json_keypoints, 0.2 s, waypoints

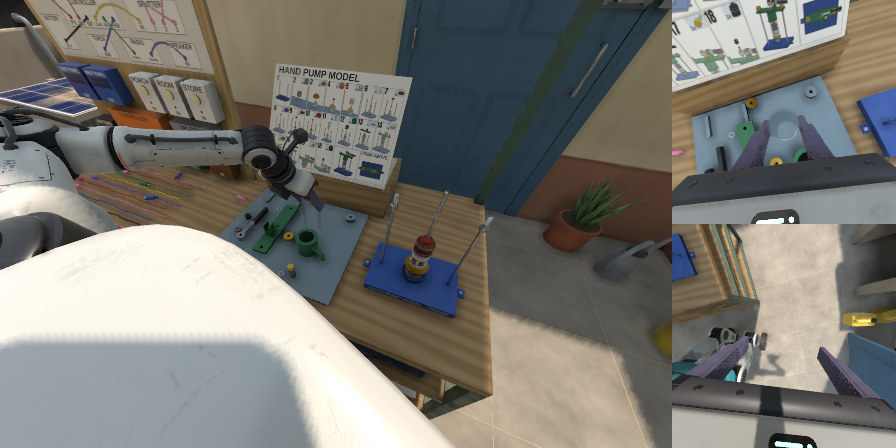R 337 -381 367, 0 0 -100, 0 -100 0, 128. L 441 468 115, 49 11 -87, 21 -98 0, 52. Base. Head 45 46. Camera 128 57 550, 50 49 -71, 70 -71 0
{"right": {"points": [337.1, -381.2, 487.3, 337.2, -307.1, 367.3, 337.1, -455.1, 367.2]}, "left": {"points": [382.7, 455.6, 219.0, 448.9, 433.4, 115.1, 434.0, 503.4, 115.3]}, "base": [0.0, 0.0, 0.000], "head": [0.780, 0.794]}

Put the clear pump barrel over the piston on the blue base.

{"right": {"points": [337.6, -380.6, 487.2, 337.7, -306.4, 367.3, 337.6, -454.4, 367.1]}, "left": {"points": [387.1, 442.6, 248.6, 451.9, 424.5, 144.6, 439.1, 484.9, 144.4]}, "base": [-0.2, 0.0, 0.000]}
